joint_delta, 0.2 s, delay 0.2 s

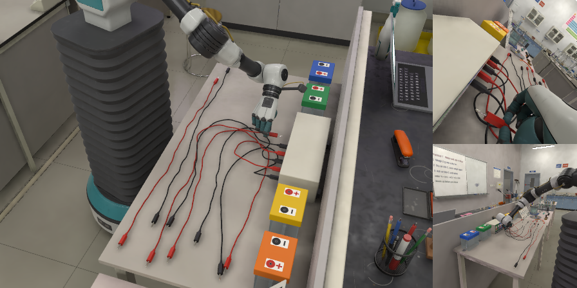R joints -37 65 79 49 -96 160, 18 -681 41, -25 -9 -96, -93 -25 26, 0, tips 17 36 106, 19 54 107, 7 45 62, -10 42 56, -22 42 51. Torso joints 412. Base. Camera -987 -1188 1019, 60 43 -67, 58 -81 0

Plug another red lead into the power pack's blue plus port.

R570472419465489448501t500504498i501496498m500500500r500500500l501499500 B500500500
